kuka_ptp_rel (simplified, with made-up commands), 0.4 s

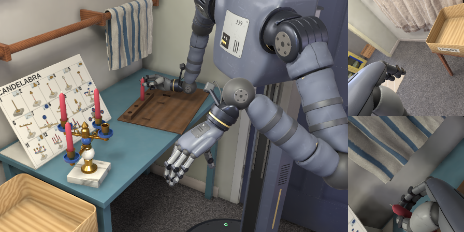R joints -37 55 -38 61 99 80 89, 182 -636 120, 100 0 -4, 0 -100 0, 13, tips 15 30 124, 24 57 125, 6 59 125, -9 40 59, -21 39 53. L joints -5 41 3 144 31 -94 30, 386 278 312, 0 0 -100, -100 0 0, 96, tips 15 12 123, 21 -105 124, 4 -107 125, -13 -107 122, -28 -104 102. Torso joints 848. Base. Camera 735 935 882, -36 -79 -49, -91 40 3

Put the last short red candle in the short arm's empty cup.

R: PTP_REL {A1 -11.32, A2 9.87, A3 5.37, A4 22.94, A5 7.39, A6 5.78, A7 -11.78}
R: GRIP(0.0)
R: SET_ring({ring_x -0.9, ring_y 0.8, ring_z -1.6})
R: SET_little({little_x -0.3, little_y 1.0, little_z -1.1})
L: PTP_REL {A1 -0.04, A2 -0.01, A3 0.00, A4 -0.11, A5 -0.01, A6 0.12, A7 -0.06}
